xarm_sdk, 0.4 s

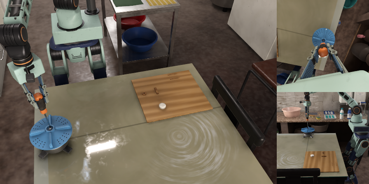R 635 -161 293, 5 3 -100, 48 -88 0, 31. Base. Camera 1370 12 1009, -68 20 -71, 26 96 2
arm.set_servo_cartesian([635.0, -161.0, 293.3, -179.9, -3.6, 28.9])
arm.set_gripper_position(190)
base.move(0.0, 0.0, 0.0)

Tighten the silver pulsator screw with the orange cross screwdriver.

arm.set_servo_cartesian([633.8, -159.9, 294.1, -180.4, -3.7, 84.3])
arm.set_gripper_position(0)
base.move(-0.1, -0.1, 0.0)
